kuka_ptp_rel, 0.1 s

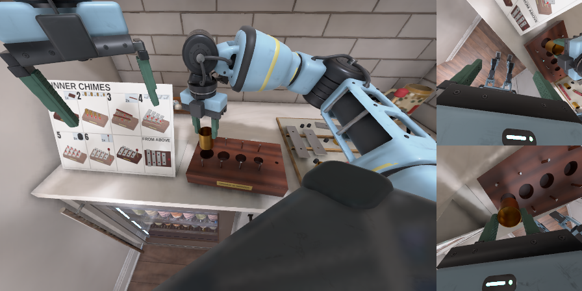R joints 121 40 -82 103 -81 101 -60, 481 -184 157, 0 0 -100, -82 -57 0, 47. L joints 147 9 -88 80 122 -102 75, 433 -5 318, 0 0 -100, 0 -100 0, 110. Torso joints 440. Base. Camera 166 -41 440, 61 -36 -71, -51 -86 0

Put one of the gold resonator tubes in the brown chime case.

R: PTP_REL {A1 -0.79, A2 0.05, A3 -0.32, A4 0.33, A5 -0.75, A6 -0.67, A7 0.11}
R: GRIP(42.4)
L: PTP_REL {A1 -0.01, A2 0.05, A3 0.00, A4 0.04, A5 0.00, A6 0.01, A7 -0.02}
